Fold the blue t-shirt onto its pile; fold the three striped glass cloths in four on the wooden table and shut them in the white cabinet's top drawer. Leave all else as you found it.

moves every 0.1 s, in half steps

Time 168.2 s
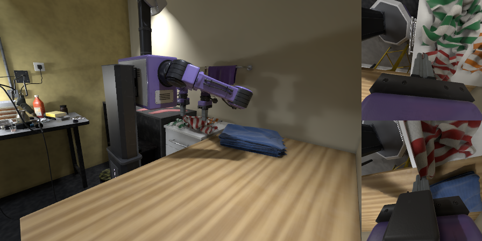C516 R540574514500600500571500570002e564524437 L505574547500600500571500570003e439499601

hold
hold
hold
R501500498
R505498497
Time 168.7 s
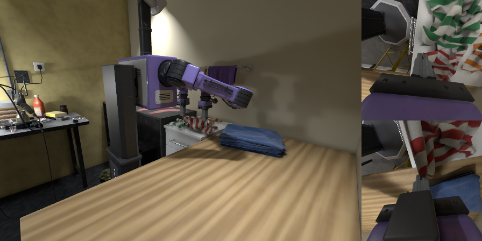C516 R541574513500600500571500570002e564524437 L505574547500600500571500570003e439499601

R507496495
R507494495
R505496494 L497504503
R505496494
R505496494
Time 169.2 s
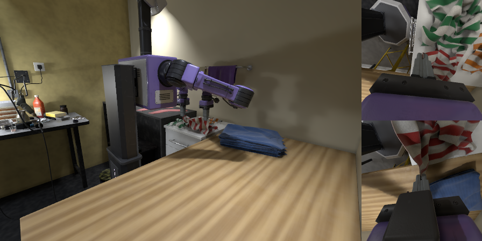C516 R542573512500600500571500570002e564523435 L505574547500600500571500570003e439499601

R507496495
R507496495
R505496494
R505496494
R505496494
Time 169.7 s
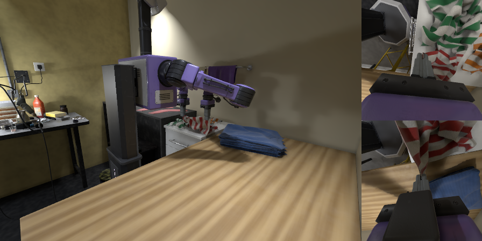C516 R544572510500600500571500570002e565522432 L505574547500600500571500570003e439499601

hold
hold
R499500502
hold
hold
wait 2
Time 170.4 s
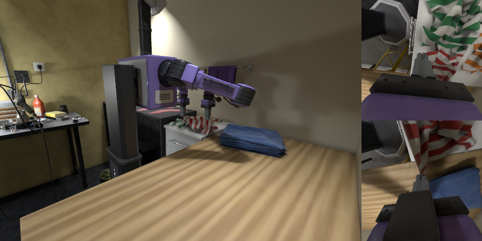C516 R545571509500600500571500570002e565521431 L505574547500600500571500570003e439499601

R499490504501500498490 L500490506501500498500
R502478507503500497500e498494475 L503474508503500497500
R505458510505500494500e501486474 L507452514505500494500
R506444511507500492500e503480476 L510436516507500492500
R508434512508500491500 L511426521508500491500
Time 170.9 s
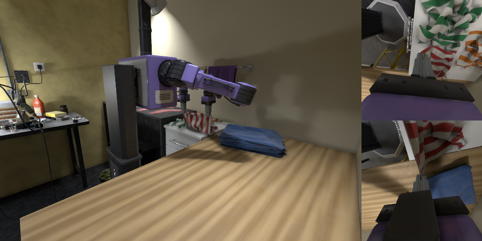C516 R546564510504600503571495570002e565519432 L506565549504600503571495570003e438495601

R509430514509500489500 L513424522509500489500
R510430516508500491500 L511424523511500491500e516450488
R510428516509500489500 L511424523511500491500e518454486
R510428519511502491500 L513424525511502491500
R511428521512502489500 L515424529511502488500
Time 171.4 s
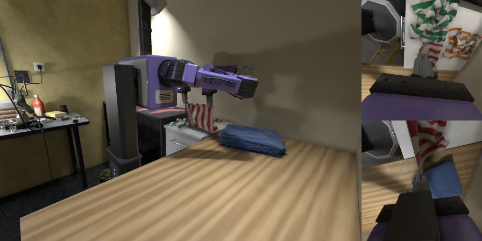C516 R549549513511599511570485569002e567512433 L510549553511599511571485569003e435486601

R513426525512504489500e502474486 L516426530511502488500
R513426527511502488500e502476491 L516426533511502488500
R512424532511504488500e503476497 L515426534512502489500
R509424532511502488500 L514426536512502489500
R505422531511502488500 L508426533513502488500e506464487
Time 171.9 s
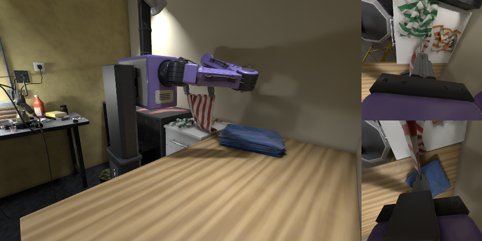C516 R552532519520596518570473566002e568505437 L513532559519596518570473566003e431479600

R500422527512502486500 L503424530512504486500e503466487
R493420523512504486500 L495424524512504486500e498464487
R487420521513504485500 L489422522512504486500e496460486
R480422520512502486500 L483424520512502486500e492458485
R477424520512502486500 L479424521512502486500e488462487
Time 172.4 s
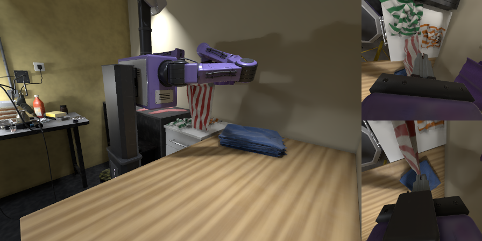C516 R550516523530592526568460562002e568495442 L512516564530592526568460562003e424473600

R472426520513502488500 L476426524512502486500e485466487
R469428520513504488500 L475428526513502488500e485470490
R469440518509502489500 L476442524511502491500
R474452514507502492500 L480456520508502491500
R484474510504500495500 L488476514
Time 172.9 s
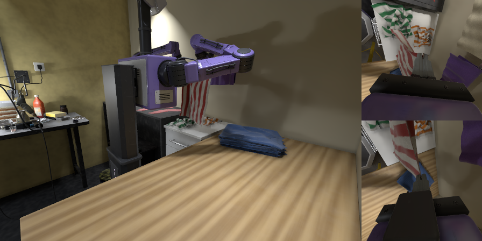C516 R544502526537587532566451557002e567484447 L507502568537587533565450557003e416470599

R492488506
hold
L500502503
hold
hold
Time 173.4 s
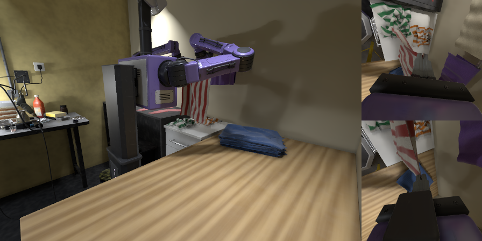C516 R544501526538587533565450557002e566483448 L508501568538586533565450557003e415470599

hold
hold
hold
hold
L497502503
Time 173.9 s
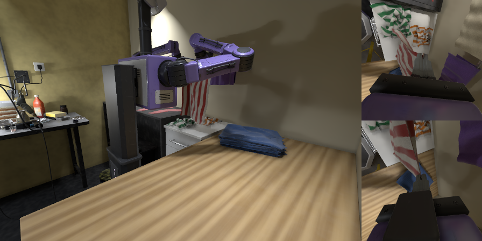C516 R544501526538587533565450557002e566483448 L508501568538586533565450557003e415470599

hold
hold
hold
hold
hold
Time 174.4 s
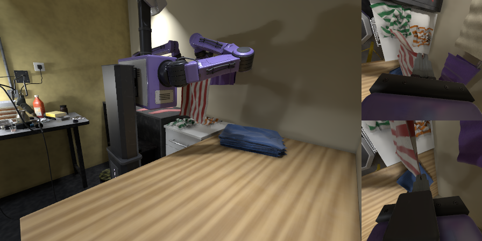C516 R544501526538587533565450557002e566483448 L507501568538586533565450557003e415470599

hold
hold
hold
hold
hold
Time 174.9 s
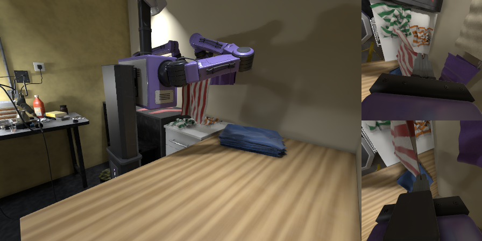C516 R544501526538587533565450557002e566483448 L507501568538586533565450557003e415470599

hold
hold
hold
hold
hold
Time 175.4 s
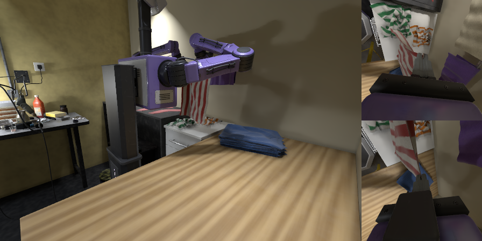C516 R544501526538587533565450557002e566483448 L507501568538586533565450557003e415470599

hold
hold
hold
hold
hold
hold
